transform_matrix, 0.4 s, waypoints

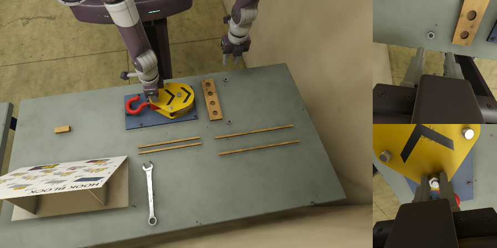R 364 20 97, -1 0 -100, 100 -7 -1, 18. L 280 346 149, 1 0 -100, -2 -100 0, 35. Base. Camera 812 81 816, -39 6 -92, 16 99 0
right matrix: 0.067 0.998 -0.006 0.364 0.998 -0.067 -0.001 0.020 -0.001 -0.006 -1.000 0.097; gripper: 0.018
left matrix: 1.000 -0.016 0.011 0.280 -0.016 -1.000 -0.002 0.346 0.011 0.002 -1.000 0.149; gripper: 0.035
base: 0.000 0.000 0.000

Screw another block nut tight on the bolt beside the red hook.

right matrix: 0.827 0.562 -0.004 0.364 0.562 -0.827 -0.003 0.020 -0.006 0.000 -1.000 0.096; gripper: 0.000
